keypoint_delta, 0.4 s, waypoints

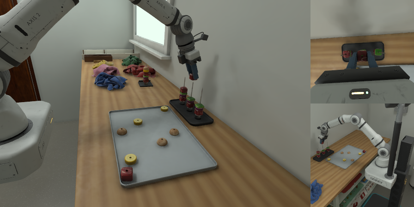R 185 224 809, 36 93 12, 35 -2 -94, 30. Base. Camera 412, 2 42 91, 100 -4 0

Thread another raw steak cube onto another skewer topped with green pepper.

R500521499503499497500499505
